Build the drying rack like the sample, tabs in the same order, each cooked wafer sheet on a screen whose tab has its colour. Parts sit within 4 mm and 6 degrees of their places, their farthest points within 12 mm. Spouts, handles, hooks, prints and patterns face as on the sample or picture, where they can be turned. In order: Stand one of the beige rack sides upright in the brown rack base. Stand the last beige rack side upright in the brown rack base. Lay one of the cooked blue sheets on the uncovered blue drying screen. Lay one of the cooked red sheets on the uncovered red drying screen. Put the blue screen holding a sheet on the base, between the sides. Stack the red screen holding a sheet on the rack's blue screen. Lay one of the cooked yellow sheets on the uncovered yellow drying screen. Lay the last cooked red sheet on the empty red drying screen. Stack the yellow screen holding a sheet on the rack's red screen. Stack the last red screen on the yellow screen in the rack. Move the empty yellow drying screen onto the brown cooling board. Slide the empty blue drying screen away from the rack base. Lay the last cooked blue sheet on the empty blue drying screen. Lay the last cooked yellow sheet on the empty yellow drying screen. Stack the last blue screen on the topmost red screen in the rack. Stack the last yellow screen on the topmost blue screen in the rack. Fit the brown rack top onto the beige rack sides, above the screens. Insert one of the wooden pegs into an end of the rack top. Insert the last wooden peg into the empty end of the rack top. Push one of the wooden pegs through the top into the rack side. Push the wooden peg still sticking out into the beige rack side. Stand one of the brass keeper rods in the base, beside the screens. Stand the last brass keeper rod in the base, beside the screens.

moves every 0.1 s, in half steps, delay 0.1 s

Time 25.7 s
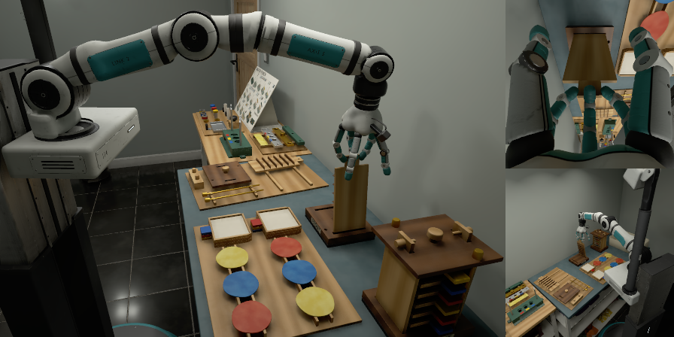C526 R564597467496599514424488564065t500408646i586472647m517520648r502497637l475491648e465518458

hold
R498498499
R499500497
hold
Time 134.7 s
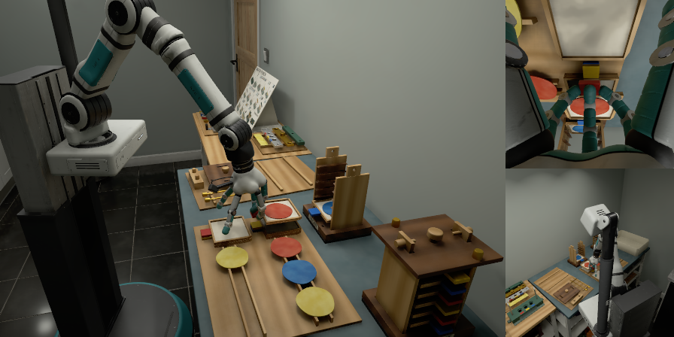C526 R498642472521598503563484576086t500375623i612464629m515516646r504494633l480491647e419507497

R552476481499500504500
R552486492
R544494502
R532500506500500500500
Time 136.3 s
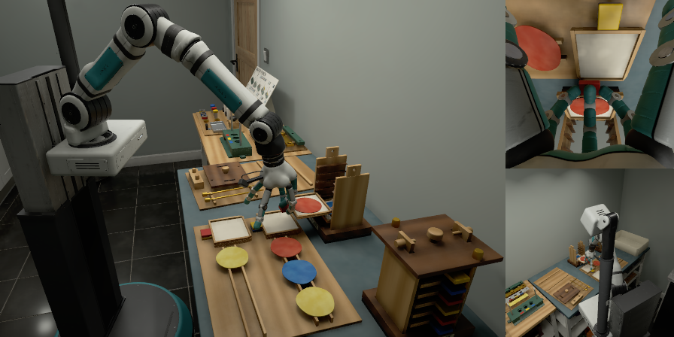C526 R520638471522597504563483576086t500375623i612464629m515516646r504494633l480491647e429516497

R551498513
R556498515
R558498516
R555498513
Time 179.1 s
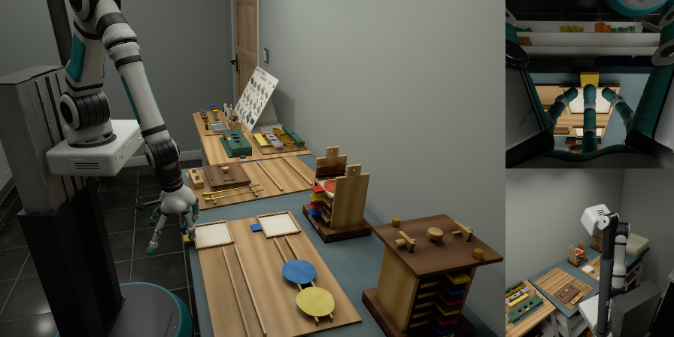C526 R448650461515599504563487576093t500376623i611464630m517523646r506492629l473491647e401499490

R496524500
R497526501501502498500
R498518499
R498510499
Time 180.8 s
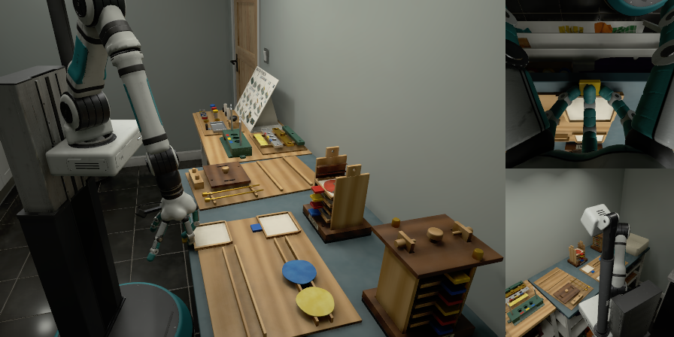C526 R448656461516599504564487576086t500376623i611464630m515516646r504494633l480491646e405502487

hold
R498484499501500498500
R498470499502500494500
R497466501501500492500
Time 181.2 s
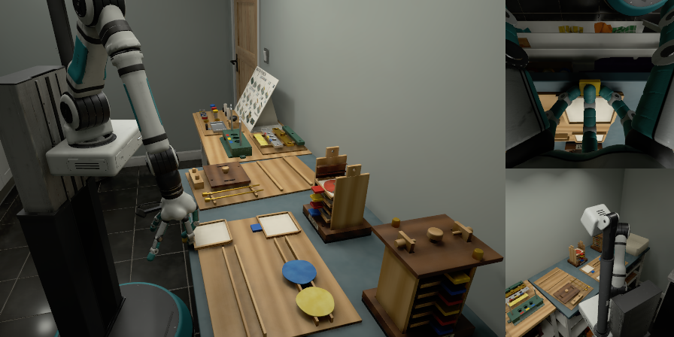C526 R448655461516599504564486576087t500376623i611464630m515516646r504494633l480491646e404502487

R496470500502500494500
R497480501501500496500
hold
hold
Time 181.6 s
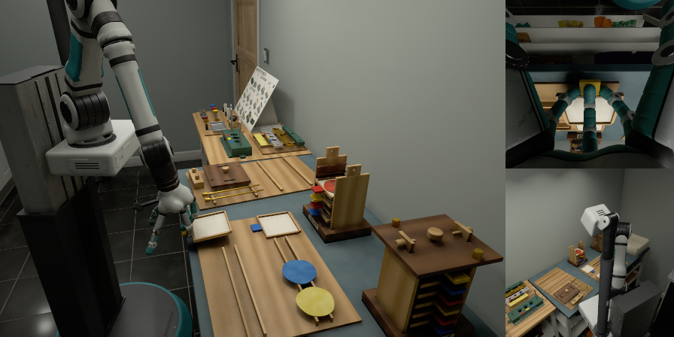C526 R448649461520598505563483576087t500376623i611464630m515516646r504494633l480491646e399498490

hold
hold
R498496499501500503500
R499494502500500506500
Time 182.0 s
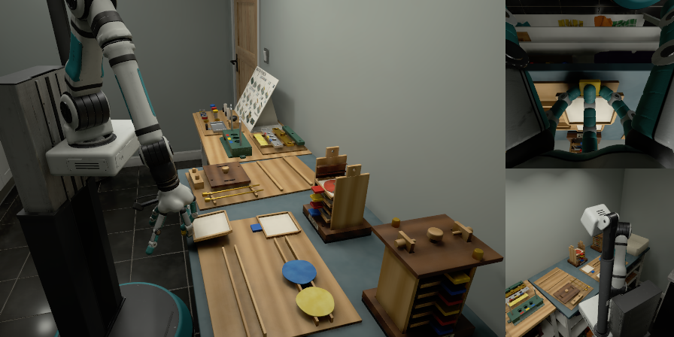C526 R448649461520598505563483576087t500376623i611464630m515516646r504494633l480491646e399498490

R501490503498500510500
R504488495498500512500
R521490463498500512500
R540494430497500507500
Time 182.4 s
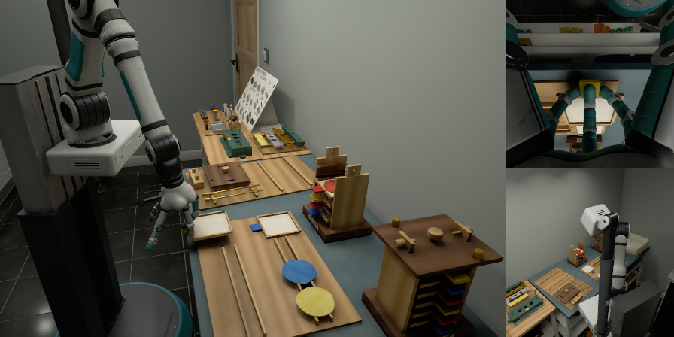C526 R448647461514599504564488576087t500376623i611464630m515516646r504494633l480491646e400498492

R553500407499500504500
R557504396
R557504397
R550502408
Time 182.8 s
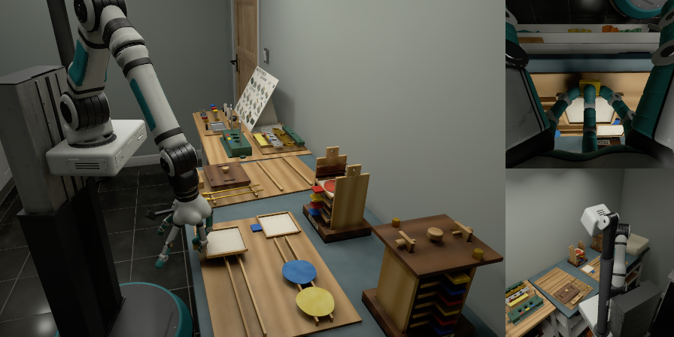C526 R459647442510599504564491576087t500376623i611464630m515516646r504494633l480491646e406505483

R540502425
R530506443
R517514468
R506518490
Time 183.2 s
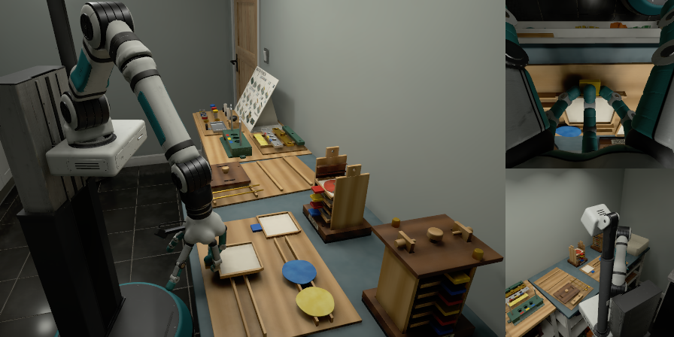C526 R469649425510599504564491576087t500376623i611464630m515516646r504494633l480491646e412514474

R500512500
hold
hold
hold
hold
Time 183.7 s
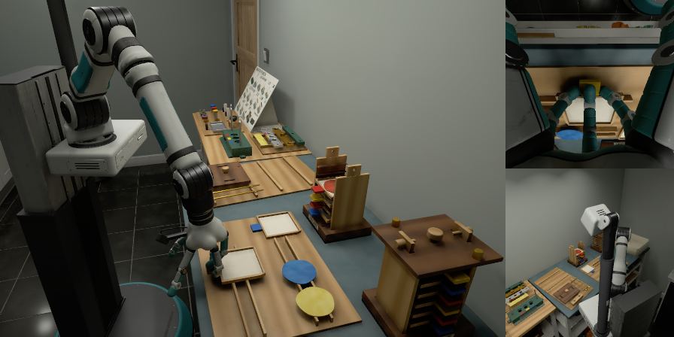C526 R470652424510599503564491576087t500376623i611464630m515516646r504494633l480491646e413516473

Rm503505500r502498495l495499499
Rm504506499l493498499
Rm504506499r502498495l493498499
Rm504506500l492497500
Rm501503501r500500501l497500501
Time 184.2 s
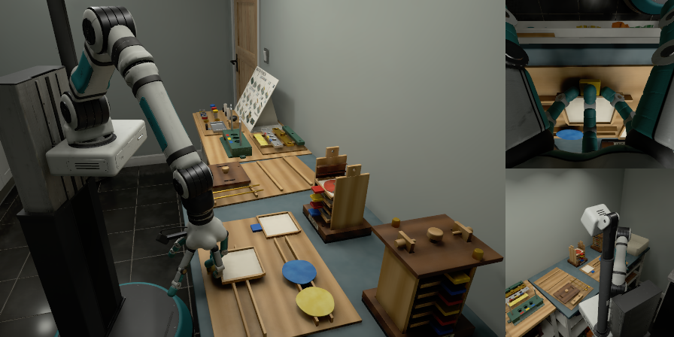C526 R470652424510599503564491576092t500376623i611464630m518521645r506492629l475490645e413516473

Rm499500501l500501502
Rm498499501
hold
Rl501501500
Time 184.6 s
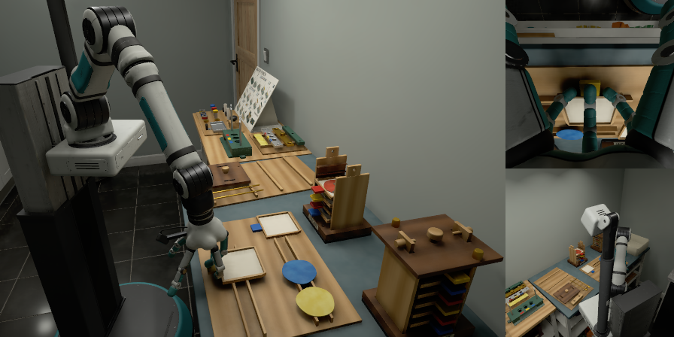C526 R470652424510599503564491576093t500376623i611464630m519523646r506492630l472489646e413516473

Rm499500500
Rl500501500
hold
R499494502
R500476504
R506460511
R530458539499498502500
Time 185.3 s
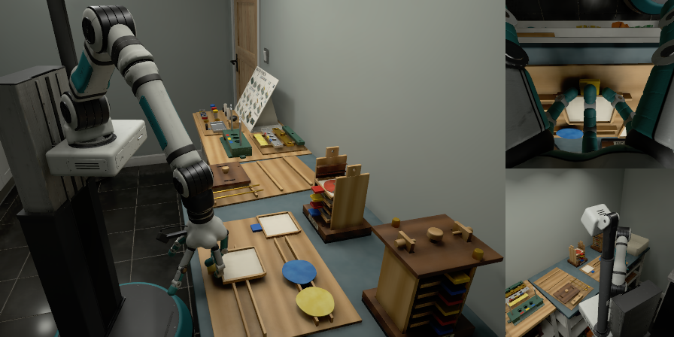C526 R470650424510599503564491576093t500376623i611464630m517523646r506492630l473491647e413515473

R554468570500498504500
R568478595500500506500
R569486604498500506500
R565496609499500504500
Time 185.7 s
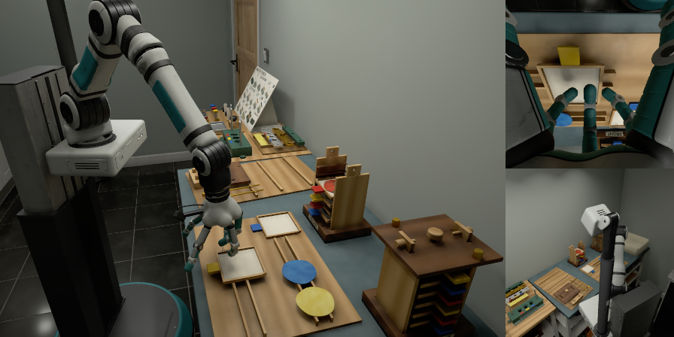C526 R480643437507600503564493576093t500376623i611464630m517523646r506492630l473491647e416512482

R558504610499500504500
R550512605499500504500
R542518596
R529516575499500502500
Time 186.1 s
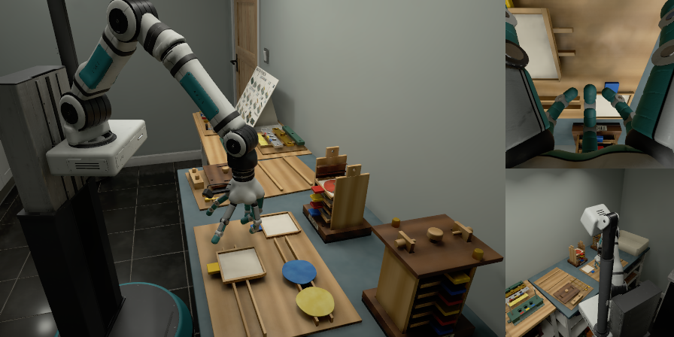C526 R493644461504600501564497576093t500376623i611464630m517523646r506492630l473491647e423512493

R519510552
R507504526
hold
hold
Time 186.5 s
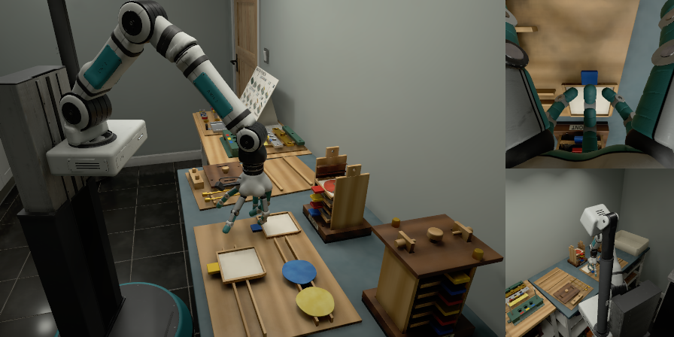C526 R497647473503600500564498576093t500376623i611464630m517523646r506492630l473491647e426513498

hold
hold
hold
R516510502
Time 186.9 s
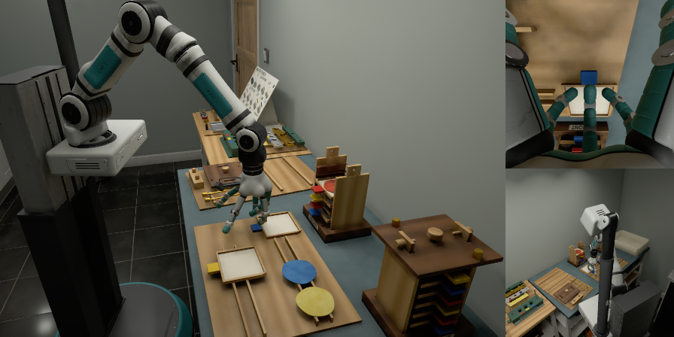C526 R497647473503600500564498576093t500376623i611464630m517523646r506492630l473491647e426513498

R532522506
R528530506
R512530502
R488518498
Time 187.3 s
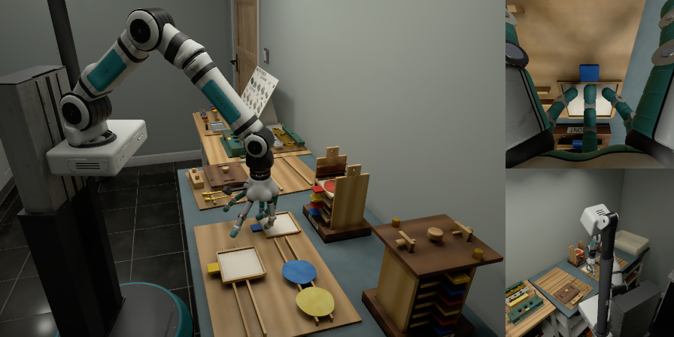C526 R503652474502600500564498576093t500376623i611464630m517523646r506492630l473491647e431518497

R464504493
R437498484
R418498479
R406498477499500502500
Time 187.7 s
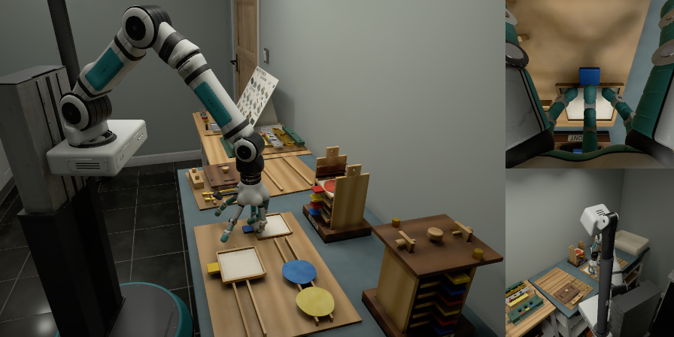C526 R493654471503600500564498576093t500376623i611464630m517523646r506492630l473491647e429516496

R402498477
R400500476
R398500476
R400498476
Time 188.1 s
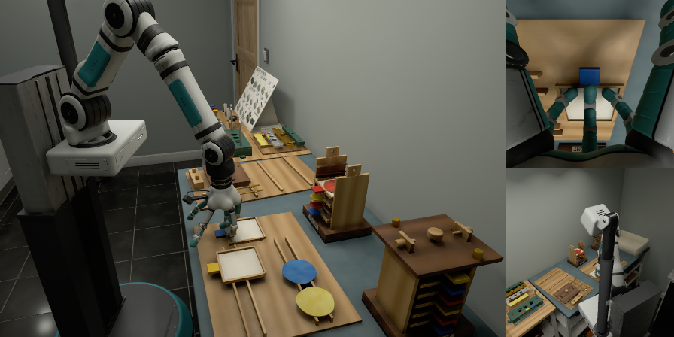C526 R473654466502600500564498577093t500376623i611464630m517523646r506492630l473491647e419509493

R407498479
R425500484
R447498488
R472486494
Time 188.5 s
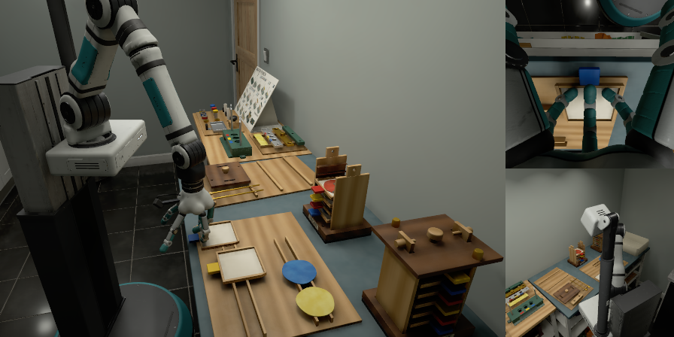C526 R455654462502600500564498576093t500376623i611464630m517523646r506492630l473491647e411504491

R493472497
R500466500
R499468502
R499480502
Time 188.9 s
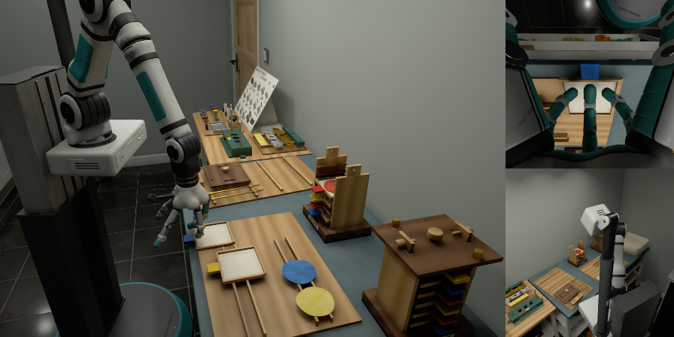C526 R453648461502600500564499577093t500376623i611464630m517523646r506492630l473491647e406501492

hold
hold
hold
R520498493500504500500t500524518i502500500m510514501r489514509l467489505
R544496485500512500500t500540523m514519500r467545517l414472482
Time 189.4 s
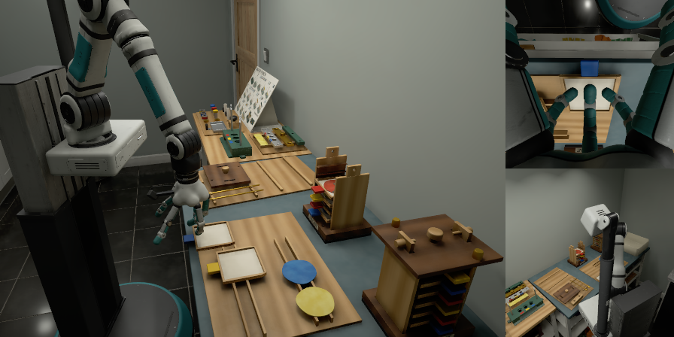C526 R453647461502600500564499577093t500376623i611464630m517523646r506492630l473491647e405500494

R575496477502520501500t500538519i501500500r465548515l420474480
R600496474502526501500t500526507
R617496474500532500500t500515502
R624496479500536500500t500512500
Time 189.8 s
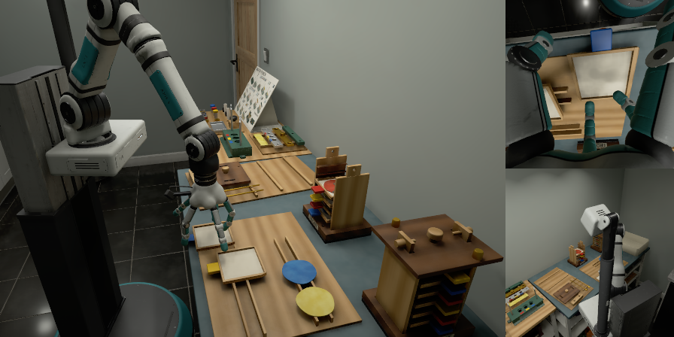C526 R465646458501600501572499569100t500414646i613464629m529540647r477531647l397466637e413505491

R627494487500536500500t500511500
R627494493500536500500t500511500
R618496500500536500500t500511500
R605496506498536499500t500511500
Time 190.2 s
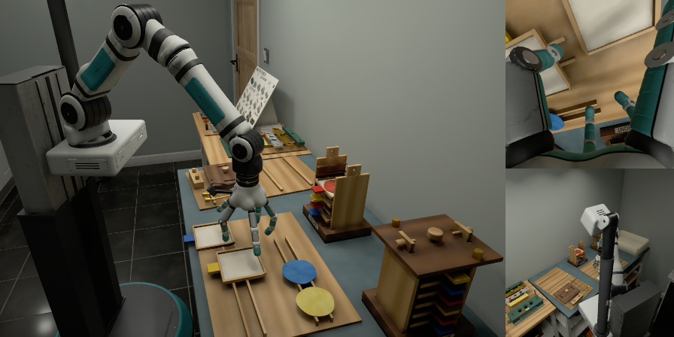C526 R496645454500600501589500545099t500432647i613464629m531542646r469542647l387463629e426517489

R581496507498528499500t500511500
R553496507499518497500t500503500m498497500r502497500
R526498506t500512498i497501502m492489498r508489498l504501503
R506496502501502498500t500502500i500499500m500501500r500501500l499500500
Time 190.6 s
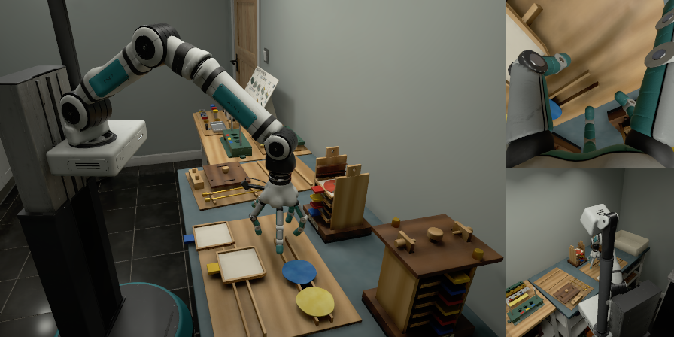C526 R513645456499600500596501526091t500444647i613464629m531542646r469542647l387463629e435527490

Rt500502500i501499499m502503500r498503500
R498498499t500498501m504506501
B500499500
B503491500
